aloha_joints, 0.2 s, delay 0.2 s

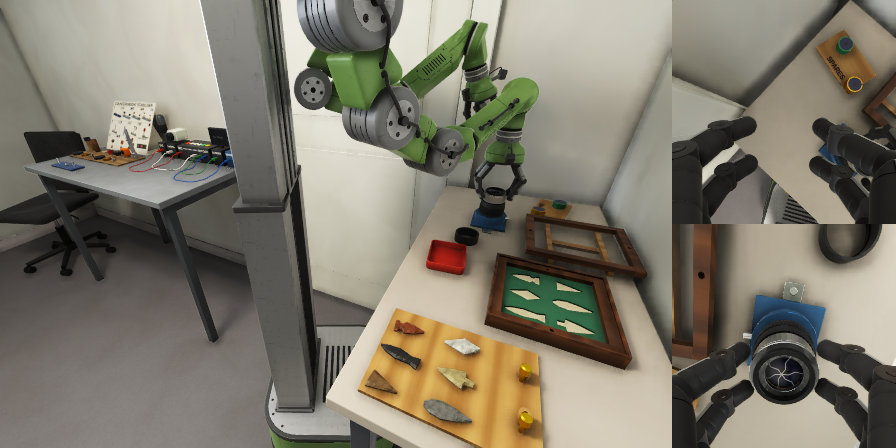R joints -36 22 25 62 124 142 -5, 497 103 96, 0 0 -100, -97 25 0, 54, tips 18 -35 147, 18 35 147, -18 34 147, -18 -35 147. L joints 7 -36 96 67 129 132 -133, 500 265 249, 36 9 -93, 25 -97 0, 45, tips 18 31 147, 18 -31 146, -18 -31 146, -18 31 146. Torso joints 753. Base. Camera 78 -710 459, -5 87 -49, 100 3 -4
[0.130, -0.637, 1.678, 1.170, 2.247, 2.309, -2.315, 0.36, 0.018, 0.031, 0.147, 0.018, -0.031, 0.146, -0.018, -0.031, 0.146, -0.018, 0.031, 0.146, -0.628, 0.389, 0.444, 1.089, 2.169, 2.481, -0.086, 0.43, 0.018, -0.035, 0.147, 0.018, 0.035, 0.147, -0.018, 0.034, 0.147, -0.018, -0.035, 0.147, 0.753, 0.000, 0.000, 0.000]

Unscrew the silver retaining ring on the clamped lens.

[0.131, -0.637, 1.678, 1.170, 2.248, 2.309, -2.315, 0.36, 0.018, 0.031, 0.147, 0.018, -0.031, 0.147, -0.018, -0.031, 0.147, -0.018, 0.031, 0.147, -0.628, 0.445, 0.315, 1.184, 2.130, 2.532, 0.775, 0.43, 0.018, -0.035, 0.147, 0.018, 0.036, 0.147, -0.018, 0.035, 0.147, -0.018, -0.036, 0.147, 0.753, 0.000, 0.000, 0.000]
